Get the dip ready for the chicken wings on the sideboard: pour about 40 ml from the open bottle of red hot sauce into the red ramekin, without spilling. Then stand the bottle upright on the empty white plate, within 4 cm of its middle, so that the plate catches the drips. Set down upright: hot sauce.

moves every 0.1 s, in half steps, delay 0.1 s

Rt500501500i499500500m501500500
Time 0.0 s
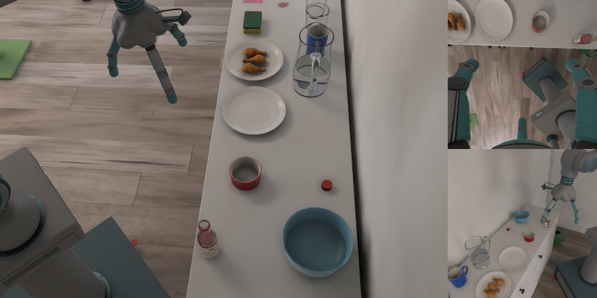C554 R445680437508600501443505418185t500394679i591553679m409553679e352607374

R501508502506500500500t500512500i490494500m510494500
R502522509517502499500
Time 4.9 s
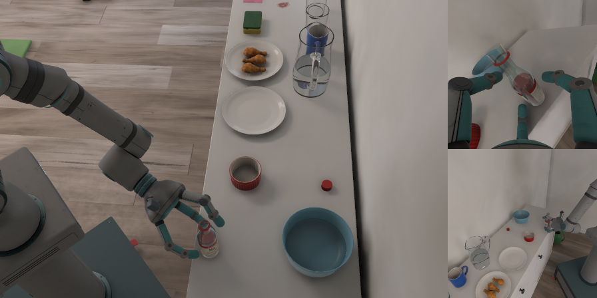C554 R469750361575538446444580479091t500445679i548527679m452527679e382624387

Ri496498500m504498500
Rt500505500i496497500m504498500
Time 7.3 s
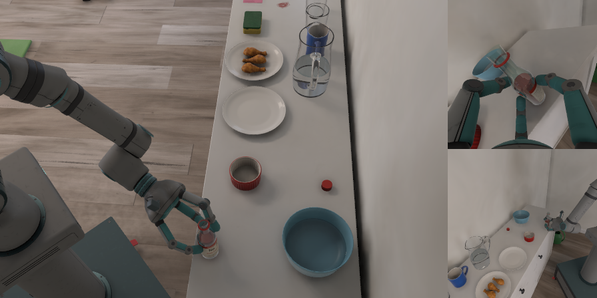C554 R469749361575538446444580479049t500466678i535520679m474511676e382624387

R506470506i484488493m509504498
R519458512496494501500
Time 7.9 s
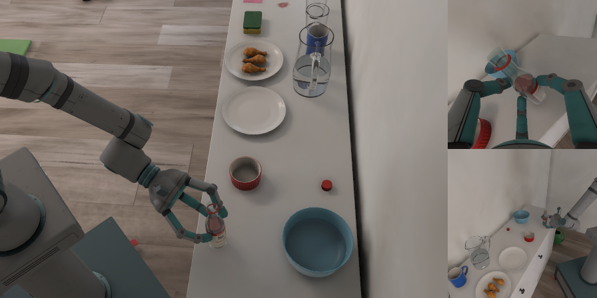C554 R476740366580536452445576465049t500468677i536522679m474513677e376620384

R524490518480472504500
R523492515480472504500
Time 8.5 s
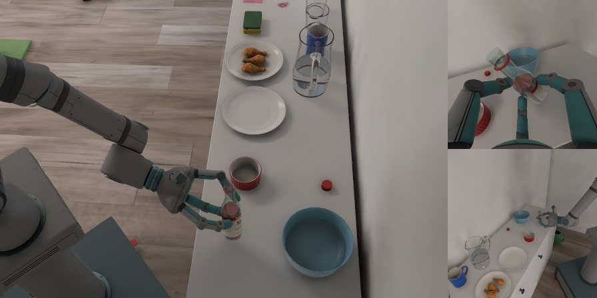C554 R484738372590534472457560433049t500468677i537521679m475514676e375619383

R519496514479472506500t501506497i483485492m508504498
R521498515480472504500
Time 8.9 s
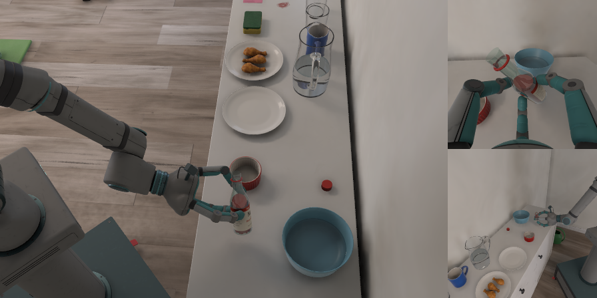C554 R490738376593536489473545415049t500468677i537521679m476514676e375619380

R519498514479472506500
R519500514479472506500t501506498m507504498
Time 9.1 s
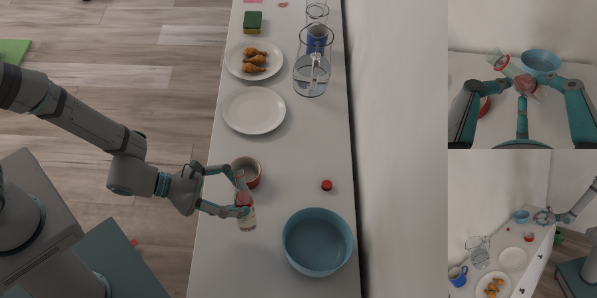C554 R492738378593538496481537409049t500468677i537521679m476514676e375618379

R519500514481472507500
R519500514481470507500
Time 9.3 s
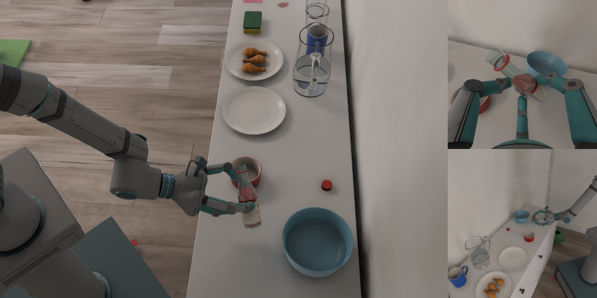C554 R494738380591540503490529405049t500468677i537521679m476514676e375618378

R519502514481472507500t501506498m506505499
R519504514481472507500
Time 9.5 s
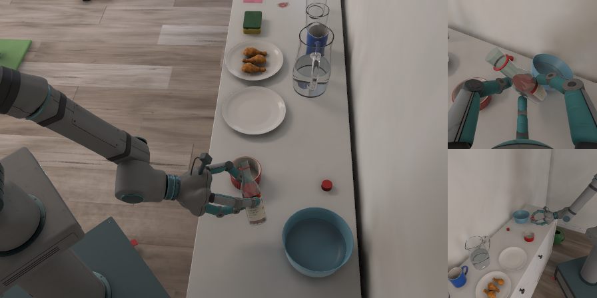C554 R496739382589544510500522402049t500468677i537521679m476514676e376618377

R519502514480472504500
R519502514480472504500
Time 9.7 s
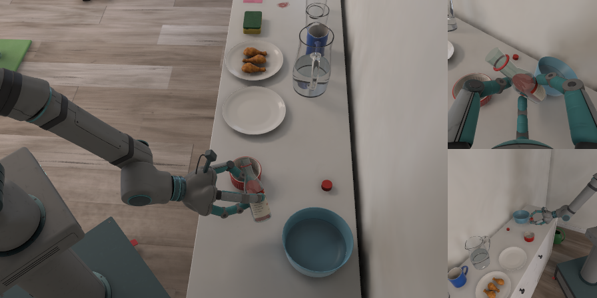C554 R498739383587546515508516402050t500467677i537521679m475515677e376618376

R519504514481472507500
R519506514481472507500
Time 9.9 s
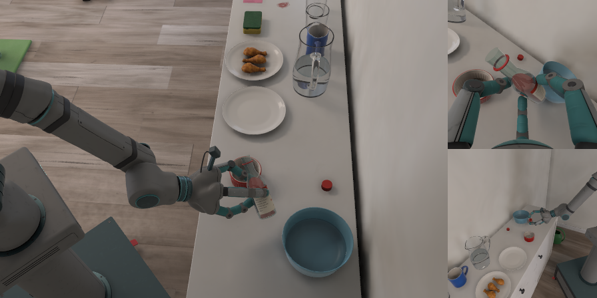C554 R500740385584549521519509402050t500467677i537521679m475515677e377619376

R518508516481472507500
R517510513482474505500
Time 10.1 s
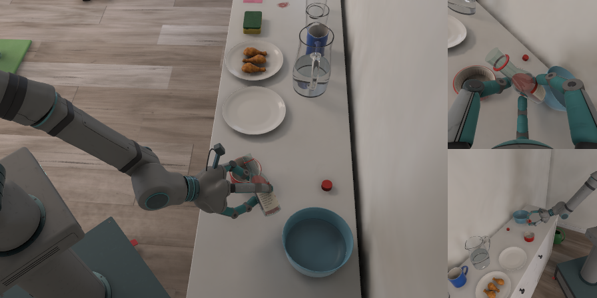C554 R502741387580554526529502404050t500467677i537521679m475515677e378619375

R515510513484476506500
R512514510486478504500
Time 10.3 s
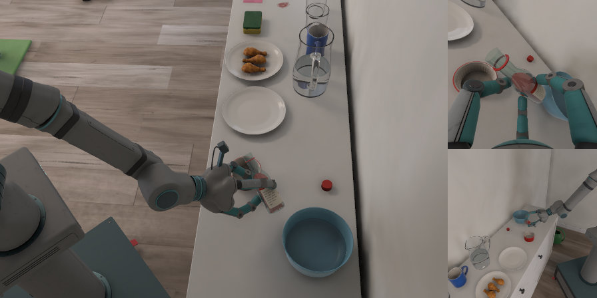C554 R504743389576558529538496408050t500467677i537521679m475515677e381619374

R510518507489482503500
R506516506493490502500t501507497i482486491m506504498
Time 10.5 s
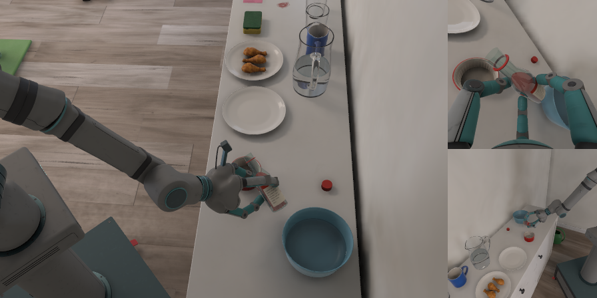C554 R505745390573561532546492411050t500467677i537521679m475515677e383620374

R503506503
hold
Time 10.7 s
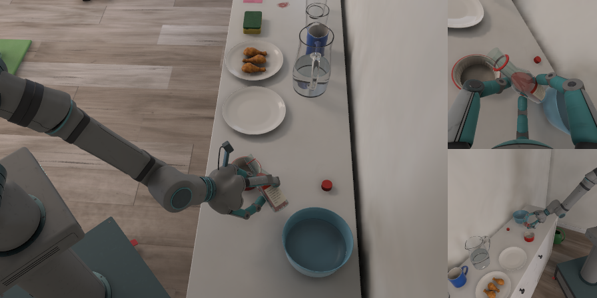C554 R506747390571562533548491413050t500467677i537521679m475515677e385621374

hold
hold
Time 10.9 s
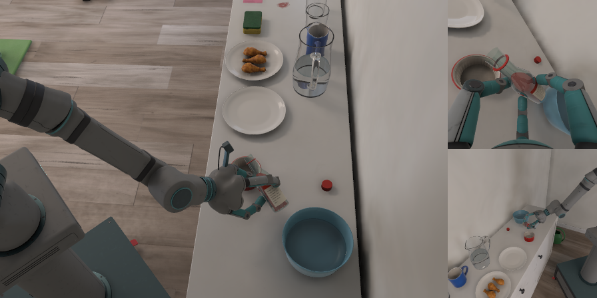C554 R506747390571562533548491413050t500467677i537521679m475515677e385621374

R504500499491492495500
R513502500484484491500
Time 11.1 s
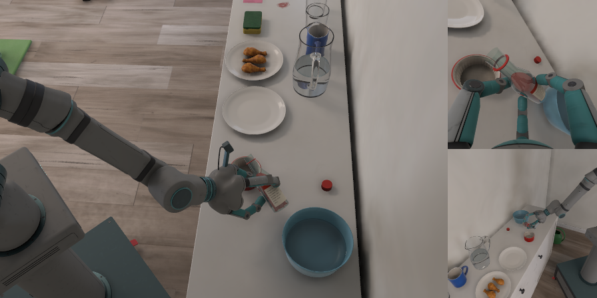C554 R506747390571562533549490413050t500467677i537521679m475515677e385621374

R516502503480482490500
R513502504478480489500
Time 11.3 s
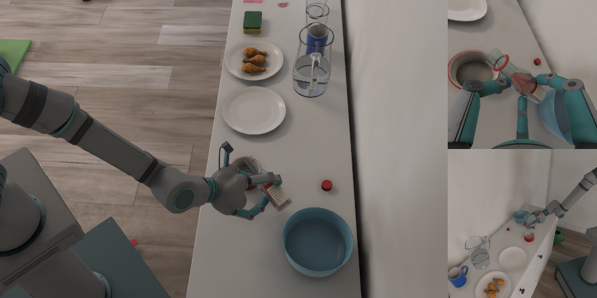C554 R508747391571562534556480419050t500467677i537521679m475515677e387622373

R513500506478480489500
R513498506478482489500
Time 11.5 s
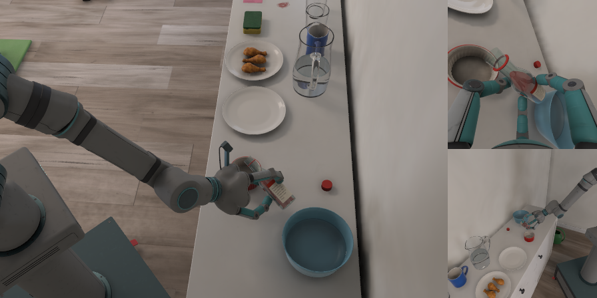C554 R509747391571562534560473424050t500467677i537520679m475515677e388623374

R515494507478482489500
R515490507478480489500
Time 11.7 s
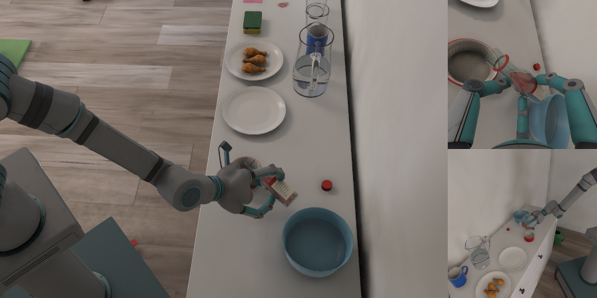C554 R510747392571562534563464432050t500467677i537520679m475515677e388623374

R512490508478480489500t500509497i481490494m510494496
R510490507478482489500
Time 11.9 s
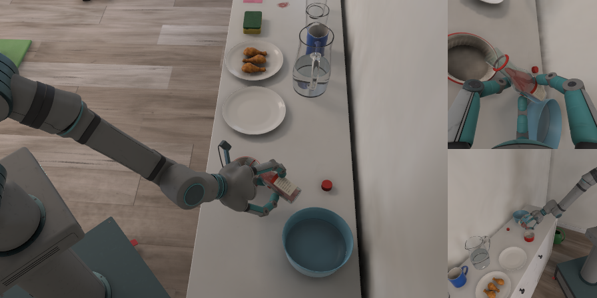C554 R512747393571562534567456440050t500467677i537520679m475515677e389624374

R508490509482484490500
R506490508486486492500
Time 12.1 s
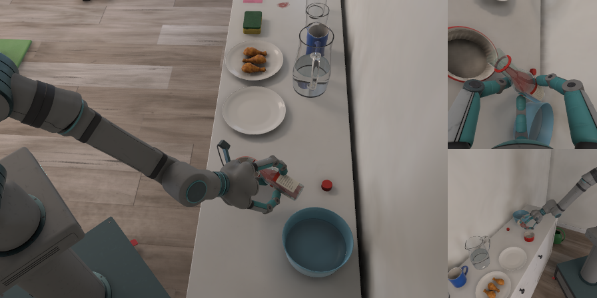C554 R513746393571562534569449449048t500467677i534522679m475510676e389624374

R505492506489492495500
R501494502495496496500
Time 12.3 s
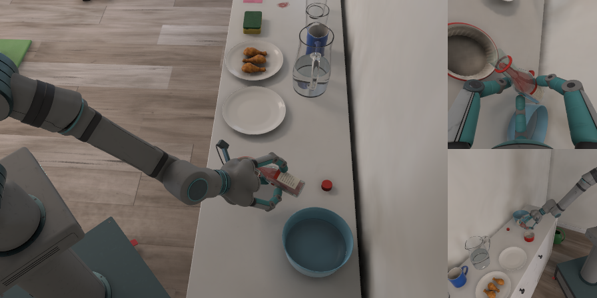C554 R514745394571562534570444456047t500467677i534522679m475509676e388624375

hold
R500498500
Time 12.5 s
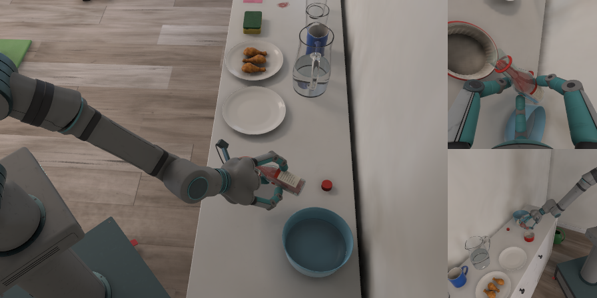C554 R514744394571561534570443457047t500467677i534522679m475509676e388624375

R500498500500500500500
hold
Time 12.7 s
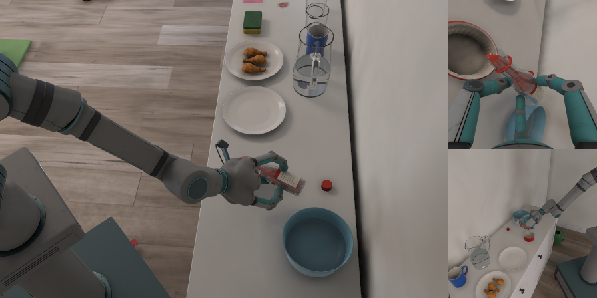C554 R514744394571561534570443457047t500467677i534522679m475509676e388624375

hold
hold
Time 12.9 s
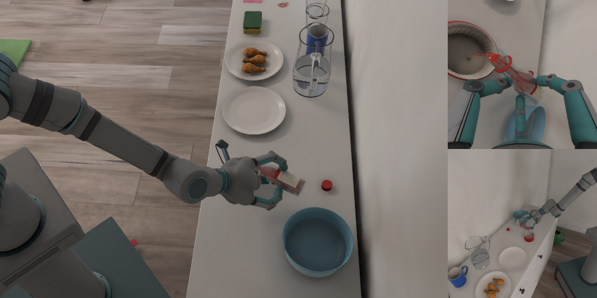C554 R514744394571562534570443457047t500467677i534522679m475509676e388624375

hold
hold
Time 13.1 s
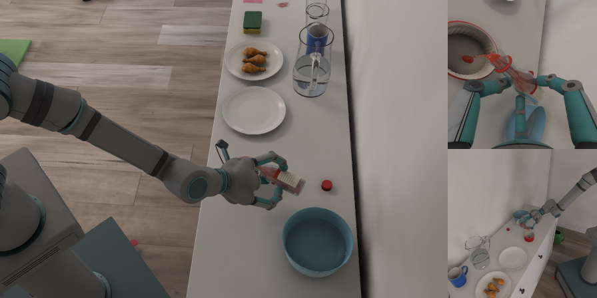C554 R514744394571562534570443457047t500467677i534522679m475509676e388624375

R505500506495496496500
R508502509489492495500
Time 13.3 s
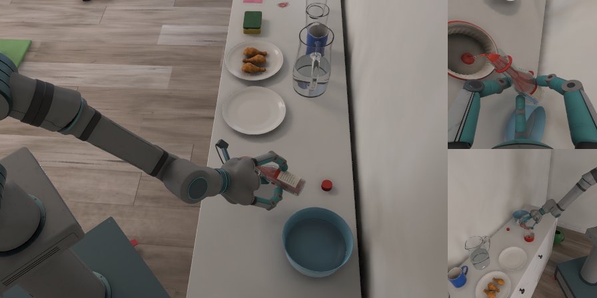C554 R514744395571561534570442457047t500467677i534522679m475509676e388624375

R505500506490492497500
R503496503494496498500
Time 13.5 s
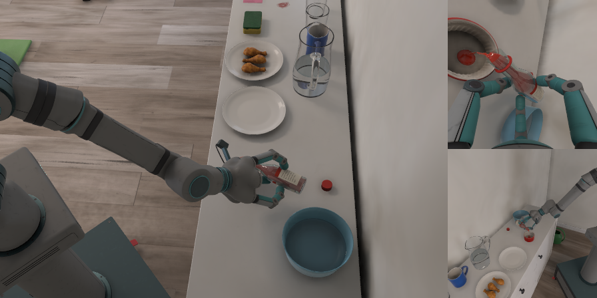C554 R515745396571562534570439463047t500467677i534522679m475509676e389624375

R502496501497498497500
R500498500499498498500
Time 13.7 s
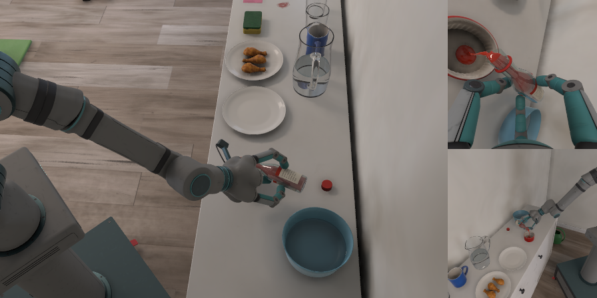C554 R515745396571562533570438464047t500467677i534522679m475509676e389624375

R500498500498498499500
R500498500498498499500
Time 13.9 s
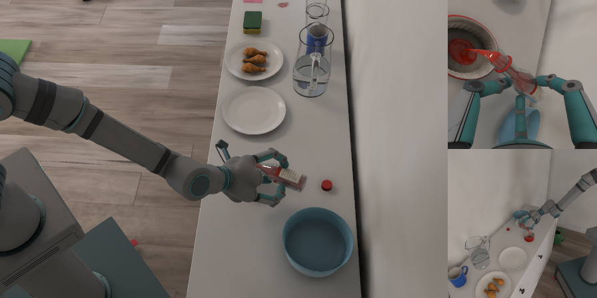C554 R515745396571562533570438466047t500467677i534522679m475509676e389624375

hold
R500498500
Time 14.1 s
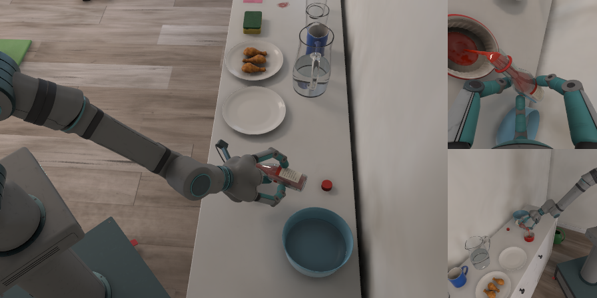C554 R515745396571562534570437466047t500467677i534522679m475509676e389624375

hold
hold
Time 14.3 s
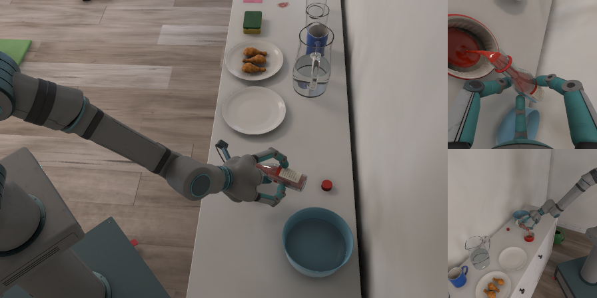C554 R516745396571562534570437466047t500467677i534522679m475509676e389624375

hold
hold
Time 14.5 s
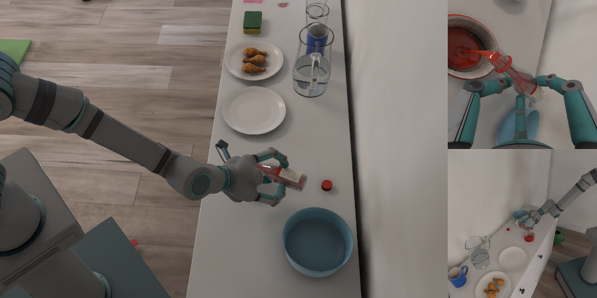C554 R516745396571562534570437466047t500467677i534522679m475509676e389624375

hold
R499498502499498498500
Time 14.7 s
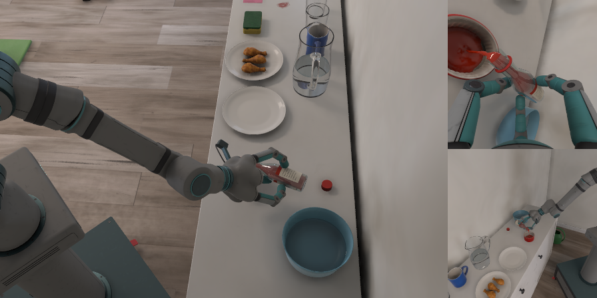C554 R516745396571562534570437466047t500467677i534522679m475509676e389624375

R501496502495496496500
R501496502
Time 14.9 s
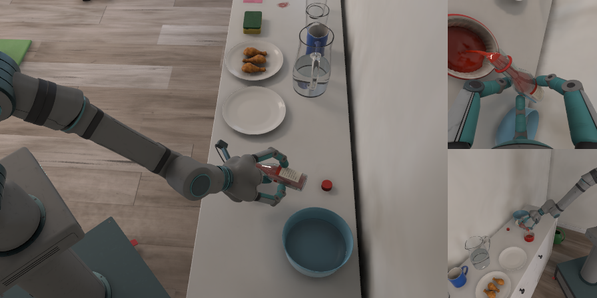C554 R516744396572561534570436468047t500467677i534522679m475509676e389625375

R499498502498498499500
hold
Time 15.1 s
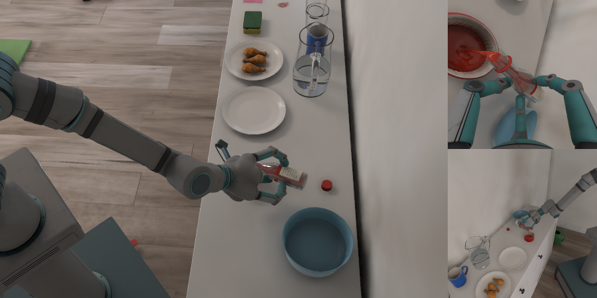C554 R516744397571561533570435469047t500467677i534522679m475509676e389625375

hold
hold
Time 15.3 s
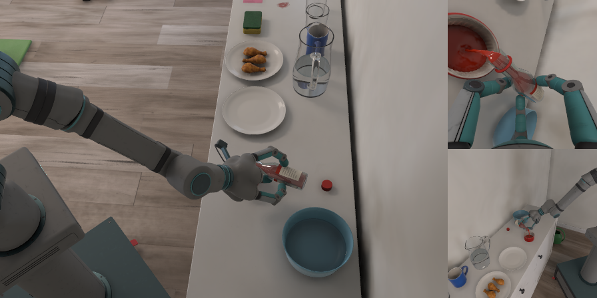C554 R516744397571562534570435470047t500467677i534522679m475509676e389625375

hold
hold
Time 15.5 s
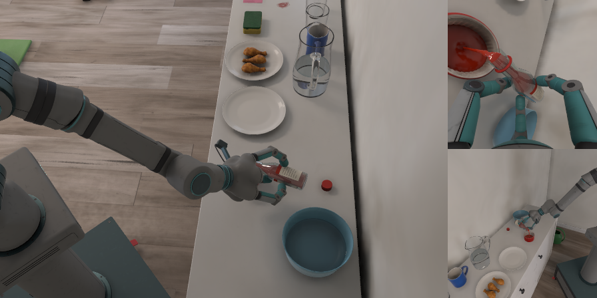C554 R516744397571562534570435470047t500467677i534522679m475509676e389625375

hold
hold
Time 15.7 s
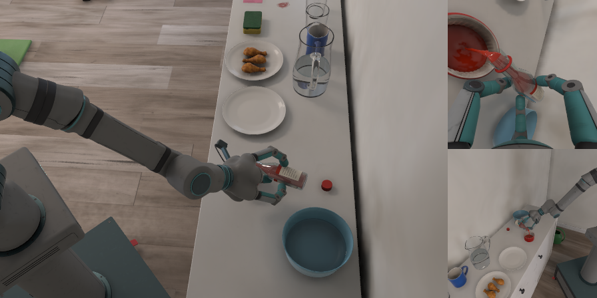C554 R516744397571562534570435470047t500467677i534522679m475509676e389625375

hold
hold
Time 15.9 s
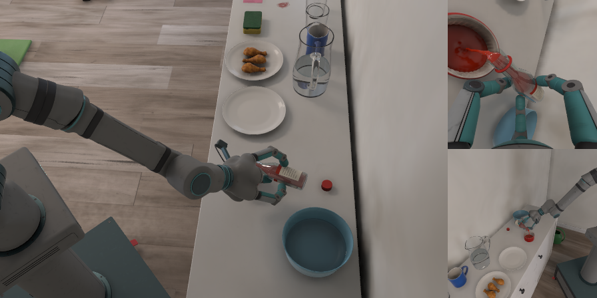C554 R516744397571562534570435470047t500467677i534522679m475509676e389625375

hold
hold
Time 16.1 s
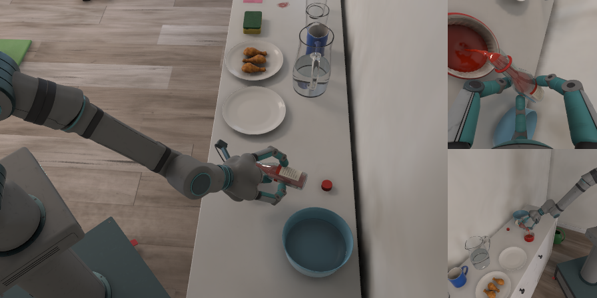C554 R516744397571562534570435470047t500467677i534522679m475509676e389625375

hold
hold
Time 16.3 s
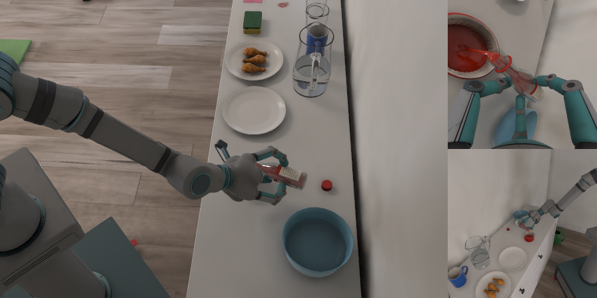C554 R516744397571562534570435470047t500467677i534522679m475509676e389625375

hold
hold
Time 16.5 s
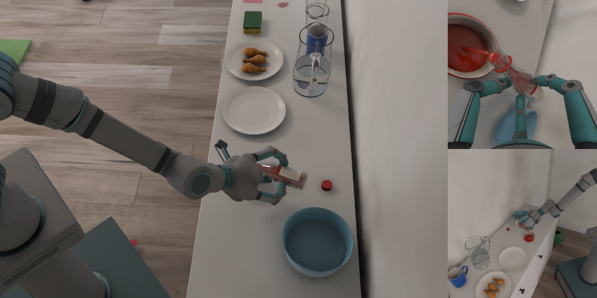C554 R516744397571562534570435470047t500467677i534522679m475509676e389625375

R501498498502502501500
R497502495509508505500
